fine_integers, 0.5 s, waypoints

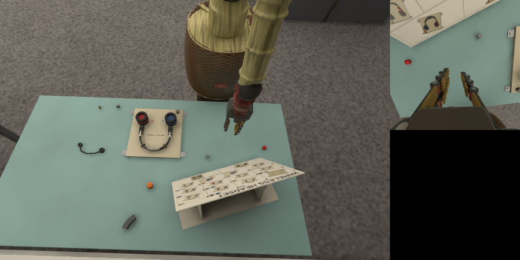R 423 45 100, 0 -2 -100, -10 -99 2, 32. Base. Camera 851 -122 887, -47 1 -88, -3 100 2
42256,4541,10009,31219,-1563,-18,3223,0,0,0

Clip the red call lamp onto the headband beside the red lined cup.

46612,21199,8985,31258,-2619,7,3225,18,7,2
